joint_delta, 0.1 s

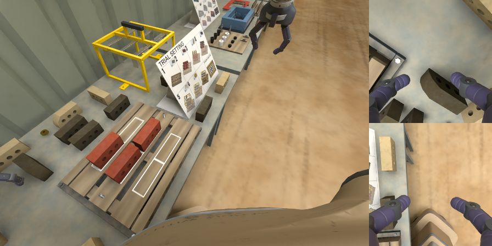R joints 126 23 -146 53 -76 34 -110, 515 -463 327, 13 -24 -96, -77 -64 6, 53, tips 0 -35 146, 0 35 147. L joints 106 64 -117 103 -71 1 33, 372 436 135, 8 -1 -100, 9 100 -1, 53, tips 0 35 146, 0 -35 146. Torso joints 600. Base. Camera 88 -22 611, 57 -19 -80, -31 -95 0

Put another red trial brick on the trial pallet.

R500498499498499502499499t500499500i500500500 L530581463457505494477501t500500500i500499500 T499 B500500500
